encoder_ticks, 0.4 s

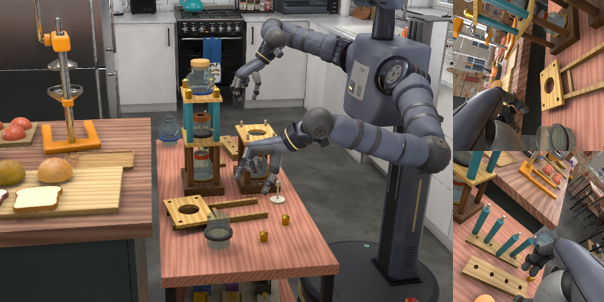R joints 105 48 -91 129 -113 86 -98, 471 -141 203, 0 0 -100, 100 0 0, 35, tips 15 22 124, 24 72 125, 6 72 125, -10 40 66, -21 39 60. L joints 30 67 -11 90 85 -60 -59, 592 472 158, 47 22 -86, -59 80 -12, 50, tips 15 -3 124, 15 -91 125, 6 -43 74, -10 -40 66, -22 -39 60. Torso joints 588. Base. Camera 866 1621 699, -17 -92 -36, -98 18 0
3238,2597,1007,3518,758,3022,934,35,15,22,124,24,72,125,6,72,125,-10,40,66,-21,39,60,2389,2809,1920,3073,3016,1370,1379,50,15,-3,124,15,-91,125,6,-43,74,-10,-40,66,-22,-39,60,588,0,0,2048

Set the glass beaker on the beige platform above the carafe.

3238,2597,1007,3518,759,3022,935,35,14,22,124,24,73,126,6,71,125,-10,40,65,-21,39,59,2522,2686,1868,2854,3054,1320,1017,50,15,-2,124,16,-91,125,6,-43,74,-10,-40,66,-22,-39,59,588,0,0,2048
